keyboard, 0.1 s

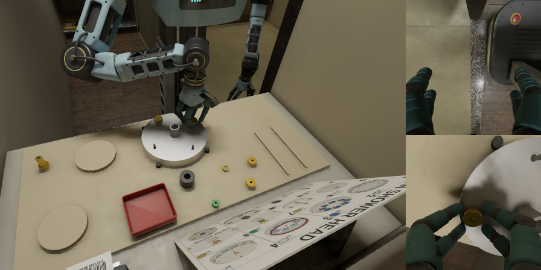R 7 502 541, 0 100 -1, -70 -1 -72, 26, tips 18 -22 131, 19 20 131, -19 20 131, -19 -20 131. L 274 780 1021, 0 100 0, -91 0 -41, 112, tips 19 66 131, 19 -66 131, -19 -66 131, -19 66 131. Base. Camera 1358, 6 73 68, 100 -8 0

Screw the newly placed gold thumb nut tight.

R> a4 q12 z10 ring 0 1 0
